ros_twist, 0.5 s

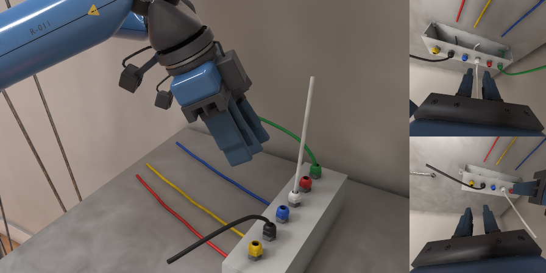R 508 -76 246, 45 9 -89, -18 98 0, 26. L 504 54 179, 62 -5 -79, 11 99 2, 24. Base. Camera 615 -565 549, -26 83 -50, 95 30 0

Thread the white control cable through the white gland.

right_twist: {linear: {x: 0.000, y: 0.000, z: 0.000}, angular: {x: 0.00, y: 0.00, z: 0.00}}
right_gripper: {position: 0.026}
left_twist: {linear: {x: -0.022, y: 0.001, z: 0.027}, angular: {x: 0.00, y: 0.00, z: 0.00}}
left_gripper: {position: 0.024}
cmd_vel: {linear: {x: 0.000, y: 0.000}, angular: {z: 0.000}}
